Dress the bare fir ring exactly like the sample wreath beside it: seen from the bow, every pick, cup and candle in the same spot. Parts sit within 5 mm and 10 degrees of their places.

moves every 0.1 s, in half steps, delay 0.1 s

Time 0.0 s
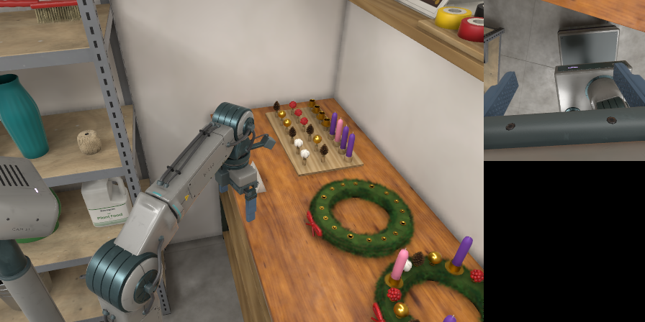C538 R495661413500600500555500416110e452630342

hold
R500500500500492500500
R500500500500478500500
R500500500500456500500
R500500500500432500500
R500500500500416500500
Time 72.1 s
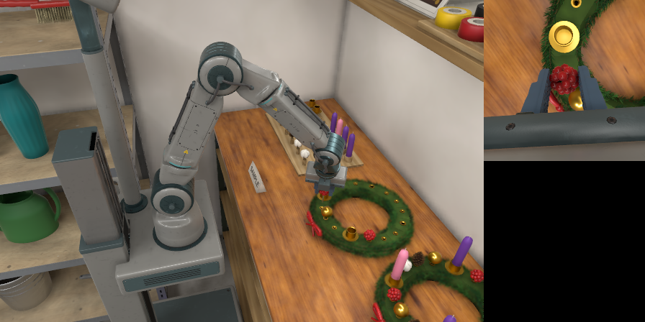C538 R562700466510594533596500472031e489588446

R498520496
R498528496
R500532498
R500538500
R500540500
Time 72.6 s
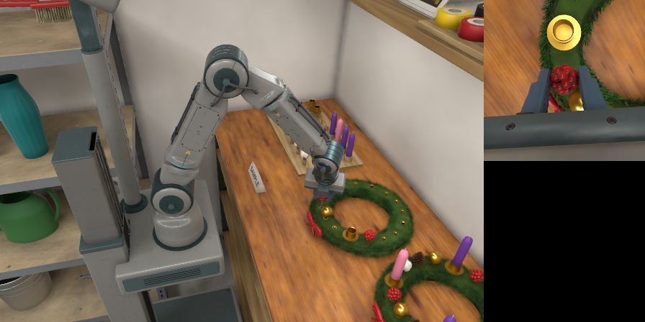C538 R562706466509594533596500472031e492590446

R500538500
R500530500
R500516500
hold
hold
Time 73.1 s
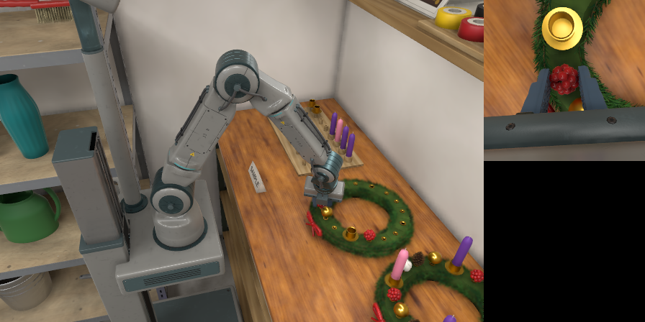C538 R562714466510594533596500472031e498592445

R498500500500500500510
R498500500500500500509
hold
R502500500
R500492498
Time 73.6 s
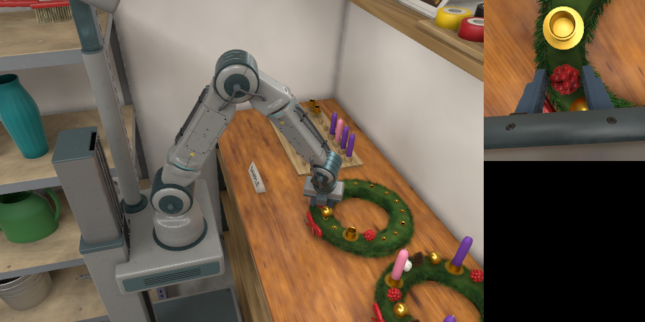C538 R561714466510594533596500472040e498592445

R498478492
R496462500
R494450520
R493448552502500500500
R492454584
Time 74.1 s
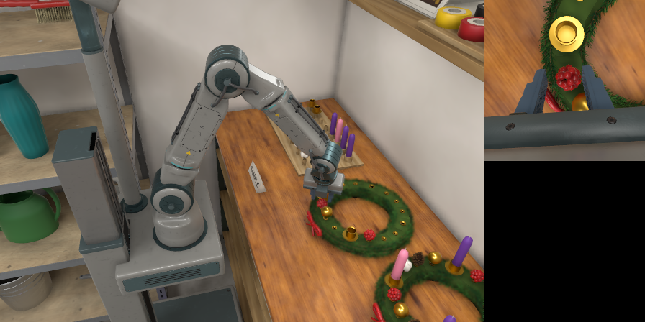C538 R561705468510594533596500472040e493590446

R494466606504502500505
R495472616506504498500
R495476616506504498500
R495478616506504498500
R497480618506504498500
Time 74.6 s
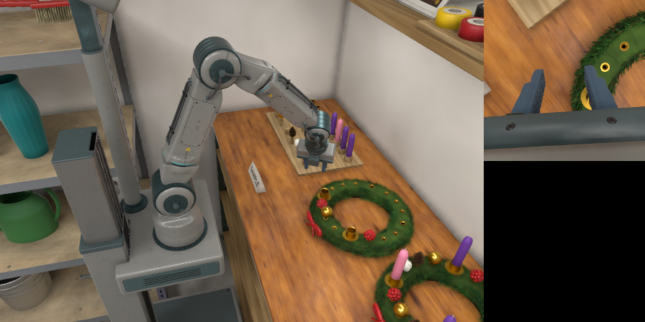C538 R559697496512592536595500470045e487588453

R497482618508504498500
R495486618508504498500e501508544
R495488618508506498500
R495492620506506498500
R495494618506504498500
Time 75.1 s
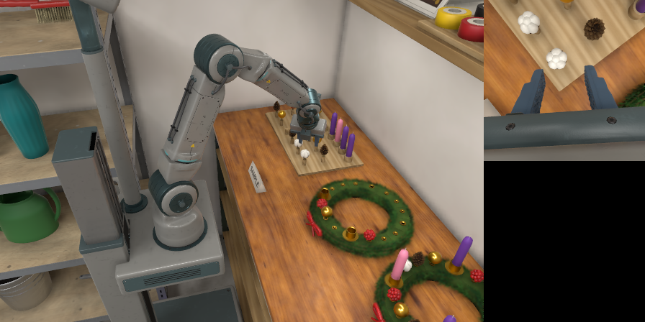C538 R557693527515590541594500466045e487590464

R495498616508504496500
R495502618508504496500
R495506618506504496500
R497508618506504498500
R497510616508504498500
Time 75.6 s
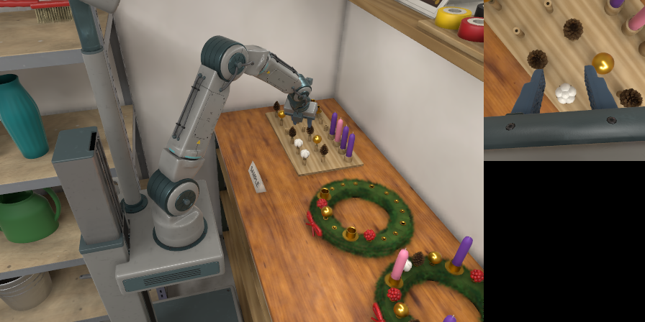C538 R555693558519587545593500462045e490595478

R497514616508504496500
R495518616506504496500
R495520616506506496500
R495522616508506498500
R495522614506504498500e490566580
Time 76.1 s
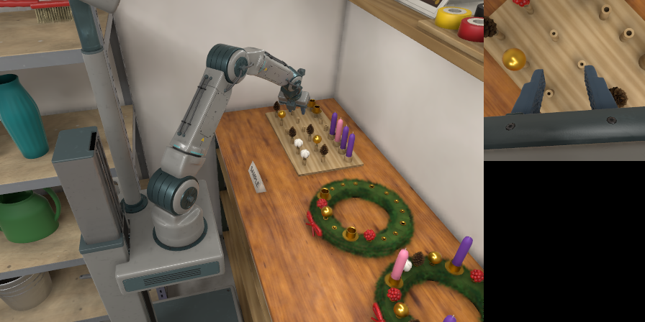C538 R554698589523584549591500458045e491607497

R497522612506502496500
R494520610
R498516590
R499512562502502500500
R499506534
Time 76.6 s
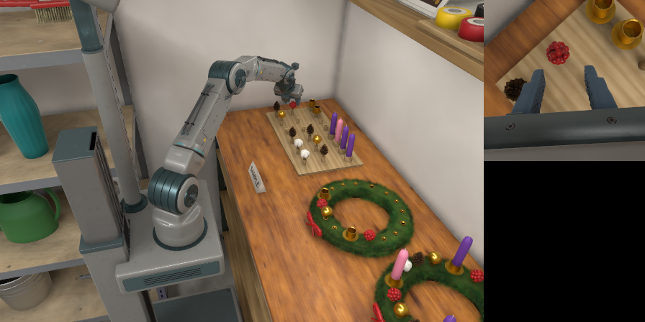C538 R552703616525582551590500457045e489626516

hold
hold
hold
hold
R504508506
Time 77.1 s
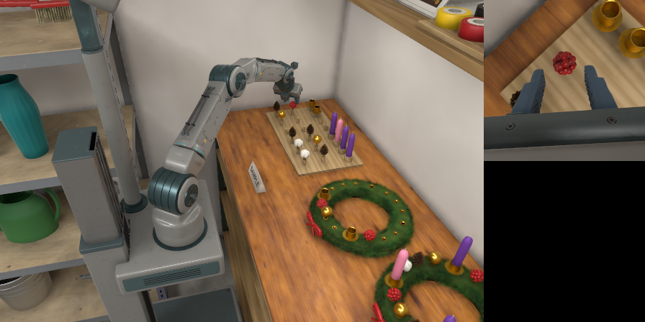C538 R552703618525582552590500456045e489631519

R508518512
R510532520
R512536522
R510532520
R508524514
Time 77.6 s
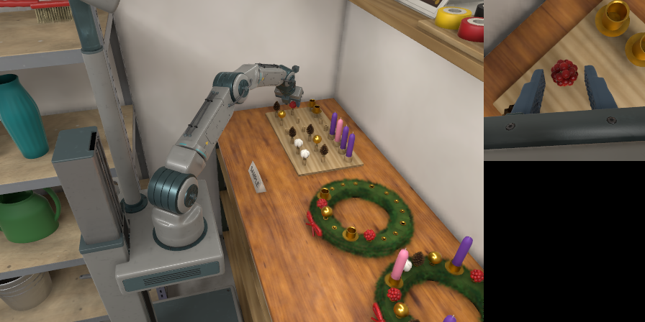C538 R554710623525582551590500456045e491638522

R504512508
hold
hold
R500498498500500500483
hold
